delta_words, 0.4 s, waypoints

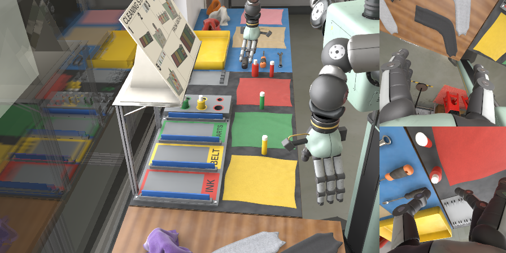R 241 965 1939, 0 100 -1, -40 -1 -92, 49, tips 0 -34 145, 23 103 129, 0 33 146, -23 103 129. L 259 720 779, 0 100 0, -17 0 99, 126, tips 0 76 145, 23 -74 147, 0 -74 147, -23 -74 147. Base. Camera 1097, -4 58 81, 100 7 0

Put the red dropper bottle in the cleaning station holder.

R right 13 down 4 away 15 ccw 13 open 1t500500500i500500500m500501500r500500500 L right 0 B500500500
